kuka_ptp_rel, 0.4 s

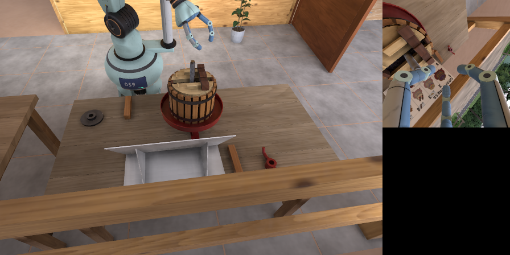R joints -54 -16 132 -32 20 47, 271 334 408, 45 49 -75, 69 34 64, 50, tips 0 -33 147, 29 16 147, -28 17 147. Torso joints 226. Base. Camera 1015 204 809, -64 8 -76, 11 99 2

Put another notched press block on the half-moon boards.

PTP_REL {A1 9.72, A2 1.98, A3 -4.69, A4 13.92, A5 8.62, A6 -18.26}
GRIP(67.6)
SET_thumb({thumb_x 0.0, thumb_y -4.5, thumb_z 0.0})
SET_index({index_x 3.6, index_y 2.5, index_z 0.0})
SET_middle({middle_x -4.2, middle_y 2.1, middle_z 0.0})
